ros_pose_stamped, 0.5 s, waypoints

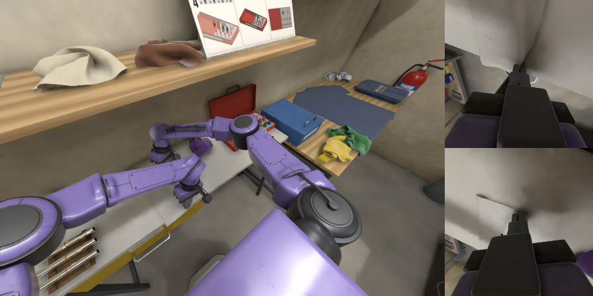R 600 -70 17, -4 28 -96, 48 -83 -26, 2. L 385 -78 16, -2 29 -96, 4 -96 -29, 2. Base. Head -38 48. Camera 112 -49 614, 53 -41 -74, -62 -79 0
right_pose: {position: {x: 0.6003, y: -0.0703, z: 0.0173}, orientation: {x: -0.958, y: -0.251, z: -0.017, w: 0.141}}
right_gripper: {position: 0.0018}
left_pose: {position: {x: 0.3851, y: -0.0781, z: 0.0165}, orientation: {x: -0.989, y: -0.020, z: 0.005, w: 0.148}}
left_gripper: {position: 0.0024}
base: {forward: 0.0000, left: 0.0000, turn_left: 0.000}
head: {pan: -0.665, tilt: 0.838}

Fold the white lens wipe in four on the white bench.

right_pose: {position: {x: 0.5940, y: -0.0704, z: 0.0151}, orientation: {x: -0.957, y: -0.251, z: -0.017, w: 0.141}}
right_gripper: {position: 0.0000}
left_pose: {position: {x: 0.3782, y: -0.0778, z: 0.0153}, orientation: {x: -0.989, y: -0.016, z: 0.004, w: 0.148}}
left_gripper: {position: 0.0000}
base: {forward: -0.0001, left: 0.0000, turn_left: 0.000}
